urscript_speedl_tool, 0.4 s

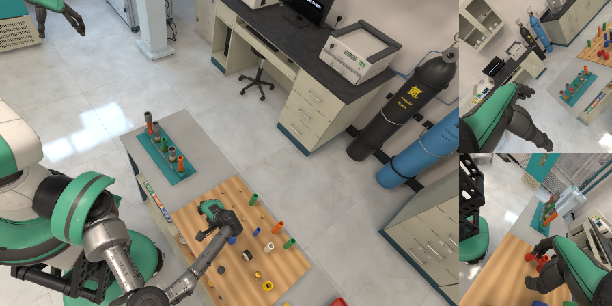R 54 969 347, 0 100 0, -53 -1 85, 45, tips 15 17 124, 24 77 126, 6 77 125, -10 40 66, -21 39 60. L -474 546 795, 0 100 0, -92 0 -38, 96, tips 15 12 123, 21 -106 124, 4 -106 125, -13 -107 122, -28 -104 102. Base. Camera 1111, 12 82 56, 99 -15 0

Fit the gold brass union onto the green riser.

speedl(in_tool([0.035, -0.193, 0.046, -0.01, 0.00, 0.57]), a=5) # right
rq_move(134) # right
set_thumb([0.000, 0.000, 0.000]) # right
set_index([0.000, 0.000, 0.000]) # right
set_middle([0.000, 0.000, 0.000]) # right
set_ring([0.000, 0.000, 0.000]) # right
set_little([0.000, 0.000, 0.000]) # right
speedl(in_tool([0.000, 0.000, 0.000, 0.00, 0.00, 0.00]), a=5) # left
rq_move(0) # left
set_thumb([0.000, 0.000, 0.000]) # left
set_index([0.000, 0.000, 0.000]) # left
set_middle([0.000, 0.000, 0.000]) # left
set_ring([0.000, 0.000, 0.000]) # left
set_little([0.000, 0.000, 0.000]) # left
set_base([0.000, 0.000, 0.000])
